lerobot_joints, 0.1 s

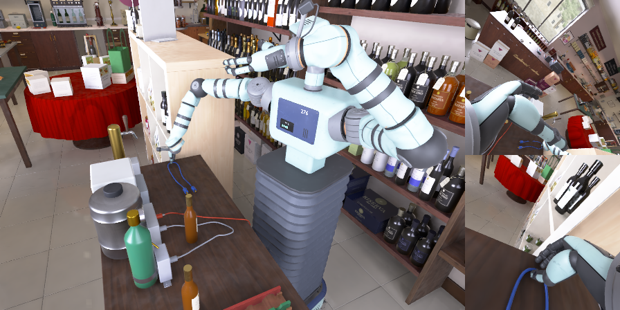R joints 56 79 -110 83 -138 73 -35, 297 -623 14, 12 -13 -98, -56 -82 4, 14, tips 13 25 104, 18 52 105, 3 51 105. L joints 89 71 -34 98 138 -66 122, 427 92 698, -17 -99 -4, -90 14 42, 81, tips 13 10 103, 18 -89 104, 3 -89 105. Torso joints 372. Base. Camera 880 604 822, -55 -67 -50, -78 63 2
{"right_j1.pos": 55.6, "right_j2.pos": 79.0, "right_j3.pos": -110.5, "right_j4.pos": 83.1, "right_j5.pos": -137.6, "right_j6.pos": 72.5, "right_j7.pos": -34.7, "right_grip.pos": 17, "right_thumb_x.pos": 12.7, "right_thumb_y.pos": 25.3, "right_thumb_z.pos": 104.3, "right_index_x.pos": 18.0, "right_index_y.pos": 52.3, "right_index_z.pos": 105.5, "right_middle_x.pos": 3.4, "right_middle_y.pos": 51.4, "right_middle_z.pos": 105.0, "left_j1.pos": 88.7, "left_j2.pos": 70.9, "left_j3.pos": -33.9, "left_j4.pos": 98.5, "left_j5.pos": 137.5, "left_j6.pos": -65.8, "left_j7.pos": 122.2, "left_grip.pos": 100, "left_thumb_x.pos": 12.7, "left_thumb_y.pos": 10.3, "left_thumb_z.pos": 103.3, "left_index_x.pos": 17.8, "left_index_y.pos": -89.0, "left_index_z.pos": 104.3, "left_middle_x.pos": 3.4, "left_middle_y.pos": -89.5, "left_middle_z.pos": 105.3, "t1.pos": 371.9, "forward.pos": 0.0, "left.pos": 0.0, "turn_left.pos": 0.0}

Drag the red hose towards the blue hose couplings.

{"right_j1.pos": 56.5, "right_j2.pos": 80.2, "right_j3.pos": -110.7, "right_j4.pos": 84.8, "right_j5.pos": -138.1, "right_j6.pos": 73.5, "right_j7.pos": -34.9, "right_grip.pos": 32, "right_thumb_x.pos": 12.7, "right_thumb_y.pos": 20.0, "right_thumb_z.pos": 104.1, "right_index_x.pos": 18.1, "right_index_y.pos": 58.3, "right_index_z.pos": 105.5, "right_middle_x.pos": 3.4, "right_middle_y.pos": 58.3, "right_middle_z.pos": 105.3, "left_j1.pos": 88.7, "left_j2.pos": 70.9, "left_j3.pos": -33.8, "left_j4.pos": 98.5, "left_j5.pos": 137.6, "left_j6.pos": -65.7, "left_j7.pos": 122.2, "left_grip.pos": 100, "left_thumb_x.pos": 12.7, "left_thumb_y.pos": 10.2, "left_thumb_z.pos": 103.3, "left_index_x.pos": 17.8, "left_index_y.pos": -89.0, "left_index_z.pos": 104.3, "left_middle_x.pos": 3.4, "left_middle_y.pos": -89.5, "left_middle_z.pos": 105.3, "t1.pos": 371.9, "forward.pos": 0.0, "left.pos": 0.0, "turn_left.pos": 0.0}
